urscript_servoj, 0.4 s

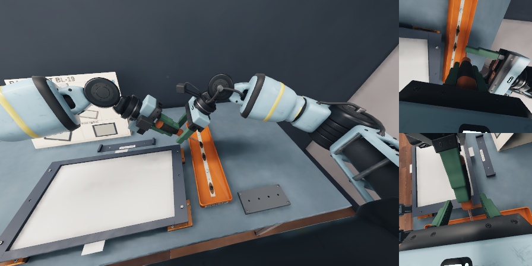R joints 105 30 -76 94 -79 64 150, 524 -4 164, 1 65 -76, 100 0 1, 65. L joints 119 35 -94 95 123 -50 49, 524 18 183, -1 -72 -69, 1 -69 72, 29. Torso joints 429. Base. Head -10 45. Camera 182 -14 492, 70 -13 -70, -18 -98 0
servoj([1.8298, 0.5257, -1.3192, 1.6483, -1.3708, 1.1243, 2.6155]) # right
rq_move(105) # right
servoj([2.0737, 0.6153, -1.6454, 1.6639, 2.1404, -0.8685, 0.8548]) # left
rq_move(188) # left
set_torso([0.429])
set_base([0.000, 0.000, 0.0000])
set_head([-0.1781, 0.7802])

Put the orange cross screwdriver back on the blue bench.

rq_move(250) # right
rq_move(254) # left
